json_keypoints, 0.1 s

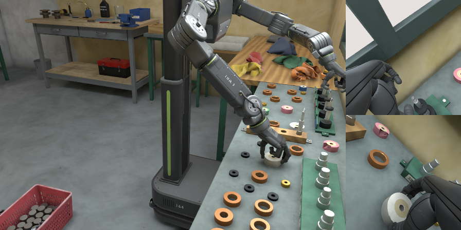R 434 -485 20, 0 0 -100, 100 -1 0, 48, tips 13 11 105, 20 71 105, 5 71 105, -8 34 53, -18 33 48. L 612 -149 161, -5 -23 -97, -98 18 0, 26, tips 13 -13 91, 13 -66 92, 6 -37 62, -8 -34 55, -18 -33 50. Base. Camera 442 -1351 563, -35 83 -43, 92 39 0
{"right": {"points": [433.4, -485.6, 139.7, 399.9, -485.0, 19.5, 468.0, -485.3, 19.9], "thumb": [12.6, 10.6, 104.6], "index": [20.3, 71.3, 105.4], "middle": [5.2, 71.3, 104.9], "ring": [-8.2, 34.1, 52.8], "little": [-17.7, 32.6, 47.8]}, "left": {"points": [617.4, -121.7, 277.4, 589.2, -145.2, 160.9, 634.3, -153.6, 160.7], "thumb": [12.7, -12.5, 90.5], "index": [13.5, -65.6, 91.6], "middle": [5.6, -36.5, 62.1], "ring": [-8.3, -33.8, 55.2], "little": [-18.2, -32.5, 49.8]}, "base": [0.0, 0.0, 0.000]}

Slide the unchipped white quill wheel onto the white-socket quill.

{"right": {"points": [436.3, -475.6, 163.8, 410.6, -475.1, 43.6, 463.4, -475.4, 43.9], "thumb": [14.6, 37.6, 98.4], "index": [19.1, 55.6, 103.3], "middle": [5.2, 56.6, 101.9], "ring": [-8.2, 34.1, 51.2], "little": [-16.8, 33.6, 46.2]}, "left": {"points": [610.3, -87.5, 278.7, 582.7, -109.7, 161.8, 627.8, -117.8, 161.7], "thumb": [12.5, -12.4, 90.5], "index": [13.4, -65.7, 91.7], "middle": [5.6, -36.5, 62.2], "ring": [-8.3, -33.7, 55.2], "little": [-17.4, -32.1, 49.2]}, "base": [-0.2, -0.2, 0.000]}
